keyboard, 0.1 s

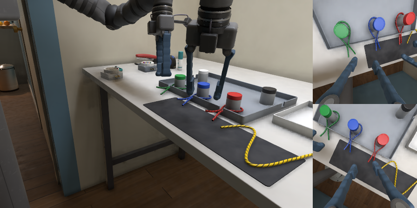R 123 161 496, 5 97 24, 94 4 -34, 50. L 25 153 657, 4 97 -23, 22 -23 -95, 50. Camera 1042, 1 38 93, 100 -2 0

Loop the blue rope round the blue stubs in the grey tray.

R> a2 r7 s4 k1 e1 j1 L> a16 r6 w14 i1 e1 l1
